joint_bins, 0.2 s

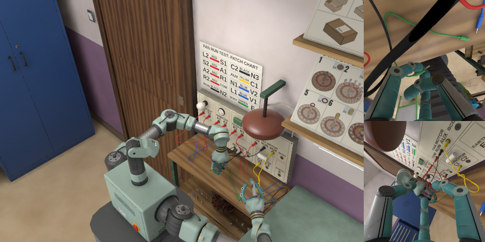R joints 69 74 -106 117 -101 -45 11, 488 -220 216, 64 75 17, 11 14 -98, 39, tips 0 -28 146, 24 14 146, -24 14 146. L joints 94 12 -104 79 -102 92 -42, 520 15 103, -12 -6 -99, 21 -98 4, 18, tips 0 -28 100, 12 -5 145, -11 -2 145. Torso joints 350. Base. Camera -454 -900 1551, 49 60 -63, 74 -67 -7

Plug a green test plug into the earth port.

123 112 130 138 171 124 80 70 128 128 128 128 128 128 128 128 128 127 144 138 143 124 122 183 7 128 128 128 128 128 128 128 128 128 128 128 128 128
